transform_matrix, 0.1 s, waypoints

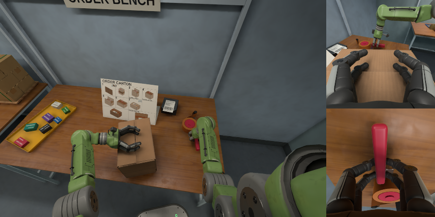R 516 -314 33, 21 -3 -98, 14 99 0, 15, tips 18 -16 146, 18 16 146, -18 15 146, -18 -16 146. L 473 55 230, 0 -95 -31, -100 0 0, 59, tips 18 38 146, 18 -38 146, -18 -38 146, -18 40 147. Base. Camera 106 -15 892, 63 -11 -77, -18 -98 0
right matrix: -0.968 0.142 0.207 0.516 0.138 0.990 -0.031 -0.314 -0.209 -0.001 -0.978 0.033; gripper: 0.015; thumb: 0.018 -0.016 0.146; index: 0.018 0.016 0.146; middle: -0.018 0.015 0.146; ring: -0.018 -0.016 0.146
left matrix: -0.001 -1.000 -0.002 0.473 -0.307 0.003 -0.952 0.055 0.952 -0.001 -0.307 0.230; gripper: 0.059; thumb: 0.018 0.038 0.146; index: 0.018 -0.038 0.146; middle: -0.018 -0.038 0.146; ring: -0.018 0.040 0.147
base: 0.000 0.000 0.000

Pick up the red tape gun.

right matrix: -0.967 0.205 0.153 0.526 0.215 0.975 0.052 -0.292 -0.139 0.083 -0.987 0.062; gripper: 0.000; thumb: 0.018 0.010 0.132; index: 0.018 -0.023 0.122; middle: -0.018 -0.023 0.122; ring: -0.018 0.023 0.122
left matrix: -0.003 -1.000 0.000 0.472 -0.317 0.001 -0.948 0.056 0.948 -0.003 -0.317 0.224; middle: -0.018 -0.031 0.146; ring: -0.018 0.028 0.146
